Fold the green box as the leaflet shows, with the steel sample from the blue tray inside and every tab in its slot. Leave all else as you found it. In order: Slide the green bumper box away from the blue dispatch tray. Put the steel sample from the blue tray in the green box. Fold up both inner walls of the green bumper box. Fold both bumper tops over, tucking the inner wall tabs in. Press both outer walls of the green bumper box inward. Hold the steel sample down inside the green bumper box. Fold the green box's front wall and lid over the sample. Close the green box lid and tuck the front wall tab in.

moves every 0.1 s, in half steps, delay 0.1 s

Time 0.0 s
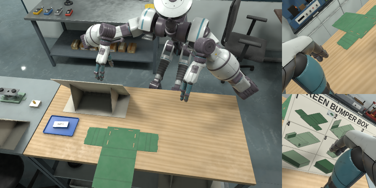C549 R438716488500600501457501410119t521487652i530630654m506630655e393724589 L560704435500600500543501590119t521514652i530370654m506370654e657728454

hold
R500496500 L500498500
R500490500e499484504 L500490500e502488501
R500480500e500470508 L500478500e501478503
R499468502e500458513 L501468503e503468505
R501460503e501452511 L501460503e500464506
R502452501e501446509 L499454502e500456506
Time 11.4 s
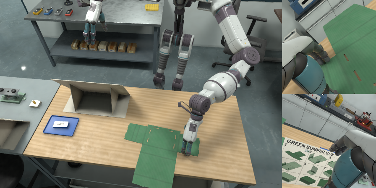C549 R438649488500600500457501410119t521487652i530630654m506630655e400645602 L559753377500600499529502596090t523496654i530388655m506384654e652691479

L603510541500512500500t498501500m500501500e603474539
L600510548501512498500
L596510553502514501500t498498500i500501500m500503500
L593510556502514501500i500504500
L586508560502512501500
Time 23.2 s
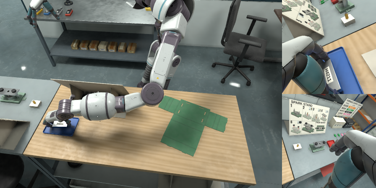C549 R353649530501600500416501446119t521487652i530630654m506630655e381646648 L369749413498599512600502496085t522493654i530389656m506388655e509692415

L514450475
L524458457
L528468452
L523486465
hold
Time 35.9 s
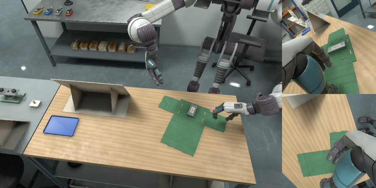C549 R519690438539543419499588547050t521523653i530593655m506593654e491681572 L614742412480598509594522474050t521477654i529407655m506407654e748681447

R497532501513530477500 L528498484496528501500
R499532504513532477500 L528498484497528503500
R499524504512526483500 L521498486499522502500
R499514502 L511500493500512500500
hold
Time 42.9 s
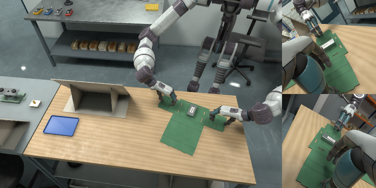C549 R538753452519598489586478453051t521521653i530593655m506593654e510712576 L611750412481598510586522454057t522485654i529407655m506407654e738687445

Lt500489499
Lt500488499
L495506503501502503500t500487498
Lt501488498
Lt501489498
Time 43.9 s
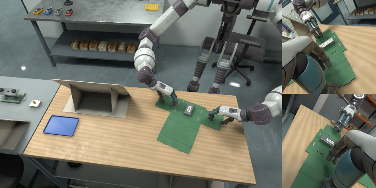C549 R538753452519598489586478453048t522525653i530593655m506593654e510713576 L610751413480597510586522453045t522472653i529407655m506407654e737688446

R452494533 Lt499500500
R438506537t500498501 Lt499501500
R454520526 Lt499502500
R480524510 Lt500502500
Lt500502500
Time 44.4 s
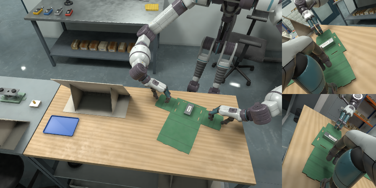C549 R528754459520597489586477454050t521523653i530593655m506593654e507710582 L610751413480597510586522453046t521473653i529407655m506407654e737688446

Lt500503500
Rt499499500
Lt500503501
Rt499499500
R508504496e509510497 L503500497
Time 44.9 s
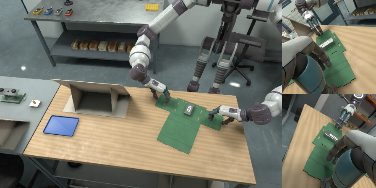C549 R528754459519598490586478453049t522524653i530593655m506593654e507710582 L610751413480597511586523453049t521476653i529407655m506407654e737688446

R518502491 L508502494
R525500487 L503502497
R526502485 L495504503
R526502485 L485502508t500502500
R523502486 L480504510e489500495
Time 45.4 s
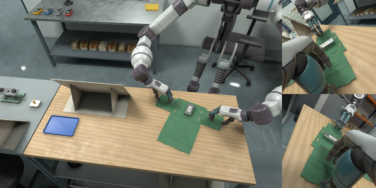C549 R532754457519598490586478453053t521520653i530593655m506593654e509711580 L611751413480597510586522453051t521478654i529407655m506407654e738688446

R518502489t500504499 L482504509
Rt501508499 Lt500496499
Rt501512499 Lt500493499
Rt501514499 Lt501491499
Rt501516499 Lt501489499
Rt501518499 Lt501488499
R508504496t501520499 Lt501487499
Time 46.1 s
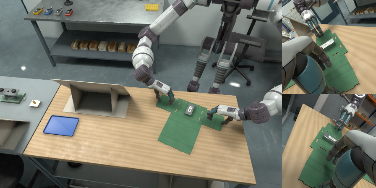C549 R534754455518598490586479453058t521514653i530593655m506593654e509712579 L609751414481598510586521454056t521484653i529407655m506407654e736687445

Rt501521498 Lt500486499
R508502494t501522498 L492502504502500501500t500485499
R511498493500498500500t501523497 L489498507499500497500t500483499
R511494491504498508500t502525497 L484494512494500492500t501483499
R516492490509498518500t502525496 L483492514491502482500t501481498
R518492491515498526500t502526496 L482492511487502475500t501478498
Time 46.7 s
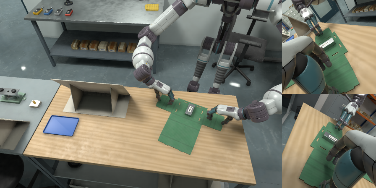C549 R534753455514599492587484453056t521517654i530593655m506593654e508710577 L608750414486599507587515454058t521485654i529407655m506407654e735685443

R519498491518498531500t501526496 L482496511484502470500t501477497
R520500490519500533500t502526495 L482498511483502467500t502476497
R520500490519500533500t502526495 L479498512481502467500t502475496
R525494487517500533500 L477494514481502467500t502475496e441474469
R530492484514498529500t502525495 L472492516484502470500t502475495e438476472
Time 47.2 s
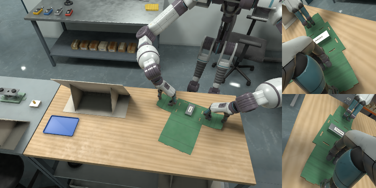C549 R535752454485599509587517453051t521522653i530593655m506593654e506704566 L607750415515599492587484454055t521482654i529407655m506407654e724678436

R535492482513498525500 L464490520487502475500t502474495
R538496478510500520500 L459494523490502480500t502474495
R541502477508500515500 L457502524492502485500t502476495
R541512477506498508500t502520496 L459512523495502490500
R536518478501498498500t503518496 L462518520502500501500
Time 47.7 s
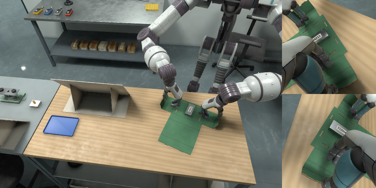C549 R542749451465592518581539456044t520528652i530593655m506593654e509702554 L600746419534592481581461457047t520474652i529407655m506407654e709675431

R529524482493500483500t503514497 L471522514510500514500t504484497
R516518488488500477500t503505499 L481514507512500523500t503496500
R511498493489500482500t501497501 L486498506509500519500t502503502
R506486500490500484500t500493502 L496486505507500517500t500512503
R491468510490500480500t499487503 L512464495510500520500t498517503
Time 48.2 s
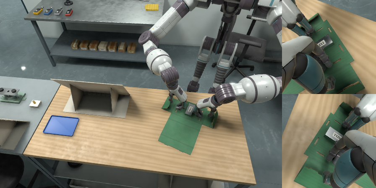C549 R548752447475596513585528455032t523541650i530593655m506593654e511706556 L594749422525596487585472454032t523459650i529407655m506407654e711680433

R467452519486500472500t498485503 L534450479514500528500t498516502
R447452529483500467500t498488502 L554454469517500533500e592490520
R434472538482500465500t499492501 L570472463519498533500e599498527
R427496540484500466500 L575496461520498531500e592508535
R437524535486500471500 L565522466518500529500e570522537
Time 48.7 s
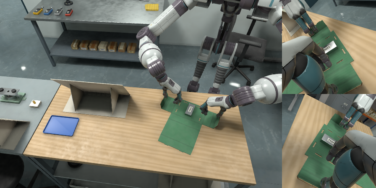C549 R538742453500600499588500453049t521524653i530593655m506593654e505706572 L604739417500600499588499453049t521476653i529407655m506407654e732679439

R460542521488500477500 L539542475514500521500
R490552505493500487500 L511554493508500513500
R518552491498498493500 L482554509
R524536482 L474538515
R518520491500500500500 L482520511500500500500
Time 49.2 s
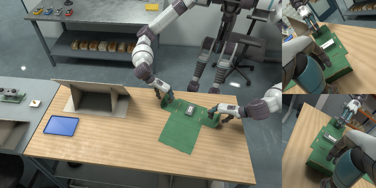C549 R533751455514599492587484453050t521523653i530593655m506593654e508709578 L609749414486599507587515453050t521477653i529407655m506407654e736685443

R507508498
hold
hold
hold
hold
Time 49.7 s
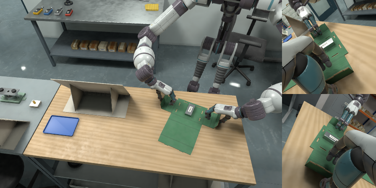C549 R535754454514599492587484453050t521523653i530593655m506593654e509711576 L607751415486599507587515453050t521477653i529407655m506407654e734686443

R499502502
R499504502 L500502500
hold
hold
hold
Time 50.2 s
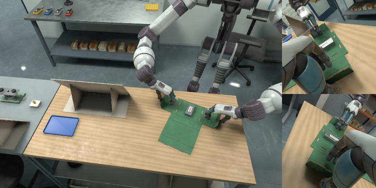C549 R535754454514599492587484453050t521523653i530593655m506593654e509711577 L606751415486599507587515453050t521477653i529407655m506407654e734686443

R515506492503500505500 L489506507499500497500
R528508484 L481508513497500495500
R526502485500498500500 L481504513500500500500
R508494494496500492500 L492492504504498508500
R503484497492500485500t500502500 L495482503508498515500
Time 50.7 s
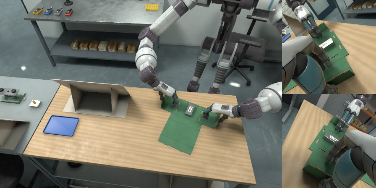C549 R539754452514599493587485454052t521521654i530593655m506593654e510711574 L604751417486599508587516454051t521478653i529407655m506407654e733687443

R505474497490500484500t500503499 L493474502507500517500
R505478497493500489500 L495480503e506500502
R503492499497500495500t500504499 L497492501503500505500t500497500
Rt500505500
Lt500496500
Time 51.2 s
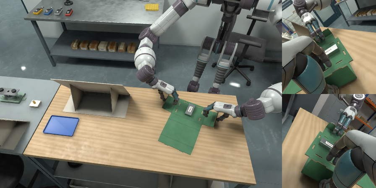C549 R540751452521597488586476454052t521520653i530593655m506593654e511712576 L603747417479597511586524455052t522479653i529407655m506407654e734688444

Rt500506500
R502500501 Lt499495500
hold
Rt500506499 Lt499495500
hold
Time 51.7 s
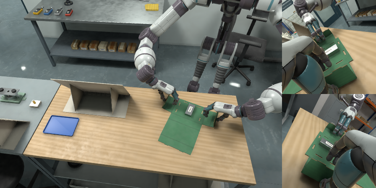C549 R540751452521597488586476454051t521522653i530593655m506593654e511713576 L603747417478597511586524455051t521478654i529407655m506407654e735688444

Lt499495500
hold
Rt500506500 Lt499495499
hold
R503492497497500495500 L497492501503500503500t500495499
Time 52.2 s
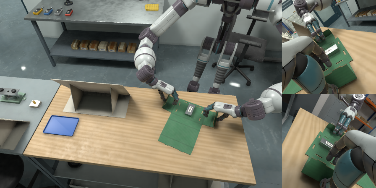C549 R540751452521597488586476454050t521523653i530593655m506593654e510713576 L603747417478597511586524455050t521477654i529407655m506407654e735688444

R508478496495498490500 L492478504507500511500
R513468493490498484500e513514500 L488468505510500516500t500495499
R515466492491500482500t500506499 L485466508509500519500
R520472490491500481500 L480472510509500518500
R526478485491500482500 L475480513509500518500
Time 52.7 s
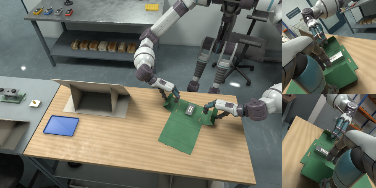C549 R543743450532593483582463456051t521522653i530593655m506593654e512715576 L600740419467593517582537457051t521478653i529407655m506407654e736690446

R528486484491500482500t501507499 L472486514509502518500
R528492486491500482500 L472490514509502518500t500492499
R531496482491498482500t501509499 L467496517509500518500
R536500478491498482500t501509499 L460500519512500516500t500490499e482528509
R531500480494498486500t502507499 L467502517508500513500
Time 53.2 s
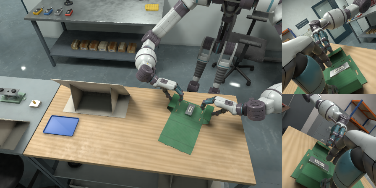C549 R549739447542588477578452459048t521525653i530593655m506593654e516718575 L594736422457588522578548459049t521476653i529407655m506407654e734694448

R518500491 Lt501495500
Rt501501500 L494500505t500498500
Rt501499501 Lt500500501
Rt501497501 Lt500502501
Rt501496501 Lt501503501
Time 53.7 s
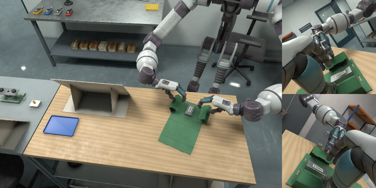C549 R552739445546585476575448460044t521529652i530593655m506593654e518720573 L591736424454585524575552460044t521471653i529407655m506407654e732696448

R503504497t501495501 L496504501t501504501
R515506492500502500500t501495501 L488506505500502500500t501505501
R523510488501502503500t501495501 L481508509499502497500t501505500
R520514490503502505500t500496501 L483512507t500505500
R510516495t501496500 L490514505497500495500t500504500
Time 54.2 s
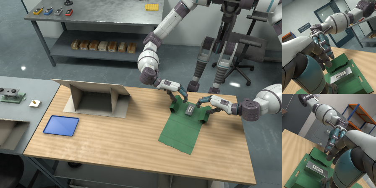C549 R555740444545586476576449459049t521524653i530593655m506593654e519720572 L588736425455586524576551459049t522476653i529407655m506407654e730697448

R505512497
R503508499500500500500 L497506501
hold
hold
R497510501 L501508498
R495512503 L501512498
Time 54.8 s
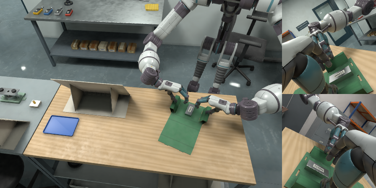C549 R555740444544587476577450459050t521523653i530593655m506593654e519720572 L588738425457587523577549459050t521477653i529407655m506407654e729696447

R493516502t501497501 L503514499
R493516502t501495501 L503516499
R496518501t501493501 L503518499t501505501
R496516501500498500500 L501516498
R493506502501498503500t500489502 L506506495501500498500t501508501
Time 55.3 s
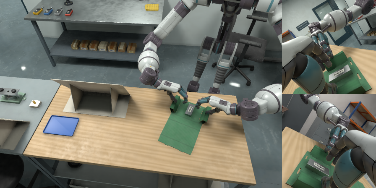C549 R554741444543587476577450459044t522529652i530593655m506593654e519720572 L589738425457587523577549459045t521472653i529407655m506407654e730696448

R486496506505500506500t501487502 L511496491497500495500t501510501
R471496514506500508500t501485502 L526496485496500492500t501512501
R460506521504500508500t500487501 L536504480496498492500t501510501
R465526518504500508500e496494513 L535524482496500492500e516486501
R477542514504500508500t499498500 L525542487496500492500t500501500e508494500
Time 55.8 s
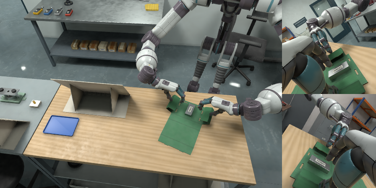C549 R548742448539590479579456458057t522516654i530593655m506593654e515717575 L594739422461590521579544458056t522483654i529407655m506407654e733693447

R490534505503500505500t500502500 L513534492497500495500t500499500
Rt500504500 Lt500497500
Rt500505500 Lt500497500
Rt499505499 Lt500496500
Rt499505499 Lt500496500
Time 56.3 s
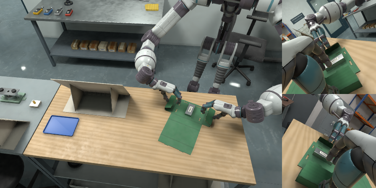C549 R545747449535592481581460457056t522517654i530593655m506593654e515717575 L597744420464591519581540457055t522482654i529407655m506407654e734693447

Rt500505499 Lt500496500
Rt500505500 Lt500496500
Lt500496500
hold
Rt499504500
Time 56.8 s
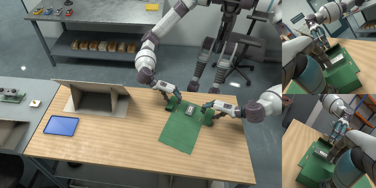C549 R545747449536591481581460457051t522522653i530593655m506593654e515717575 L597744420464591519581540457051t522478654i529407655m506407654e734693447

hold
Lt500497499
hold
hold
Rt500502499 Lt499498500
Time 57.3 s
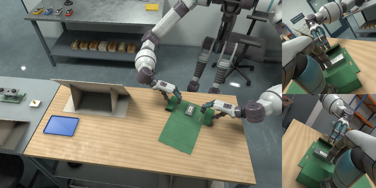C549 R545747449536591481581459457049t521524654i530593655m506593654e515717575 L597744420464591519581541457049t522476653i529407655m506407654e734693447

Rt500501499
Lt499499500
R503494497499500497500 L496494501501500503500
R506486495499500496500 L492486504503500505500
R510478495498500493500 L488480505504500508500
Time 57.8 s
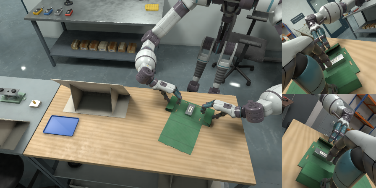C549 R546747449536591481581459457049t521524653i530593655m506593654e515718575 L597743420464591519581541457049t521476653i529407655m506407654e734693447

R513478493496500492500 L487480507504500508500
R518482491494500492500t500501500 L482482509506500508500t499500500
R520484490495500490500 L480482510505500510500
R523488488495500490500t500500501 L477488512505500510500
R523492486495500490500 L477492512504500508500t500499500
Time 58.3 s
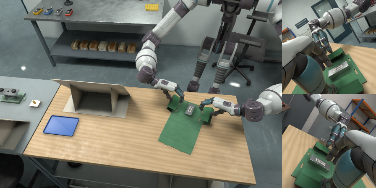C549 R550741447542588478577452459050t521523653i530593655m506593654e517719574 L593737422457588522577548459050t521477653i529407655m506407654e733695448

R525498487 L477498512503500505500
R523504488 L477502512t501499500
R515504492t500502500 L485504508
L492504504
hold
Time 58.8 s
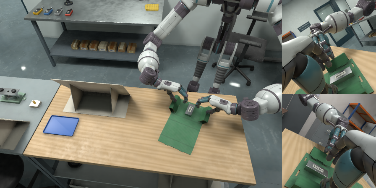C549 R554740444545586476576449459050t521523654i530593655m506593654e519720572 L588737425455586524576551460050t521477653i529407655m506407654e730697448

hold
Rt500501499
hold
Rt500500499
Rt500499500
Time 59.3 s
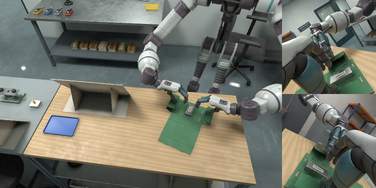C549 R555740444545586476576449460048t521525653i530593655m506593654e519720572 L588737425455586524576551460049t521477653i529407655m506407654e730697448

Rt500498500
Rt500498501 Lt500501500
hold
hold
hold
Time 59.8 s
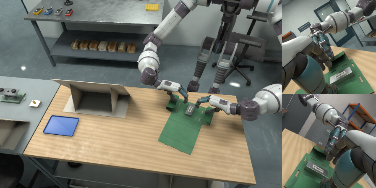C549 R555740444545586476576449460050t521523653i530593655m506593654e519720572 L588737425455586524576551460050t521477653i529407655m506407654e730697448

hold
R490490505 L510490495
R477482512 L523480486e518484497
R450484526 L549482471e532478499
R434498538 L568498463e540482506
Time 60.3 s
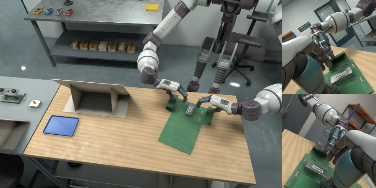C549 R552737445545586476576449460050t521523654i530593655m506593654e517719574 L591734423455586523576551460050t521477653i529407655m506407654e733695448

R437518535502500501500 L565520468e532492510
R457528522501500503500 L543530478501502498500e517498507
R481524509 L520524490e503502503
L508514494499500497500
R498500499
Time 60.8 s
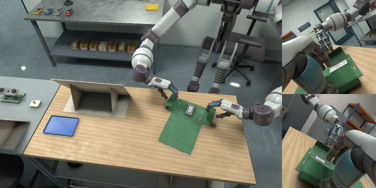C549 R540742451544586476576449459050t521522654i530593655m506593654e515718579 L602739417455586524576551459050t521477653i529407655m506407654e738694450

R500498500
L499500502
hold
hold
hold
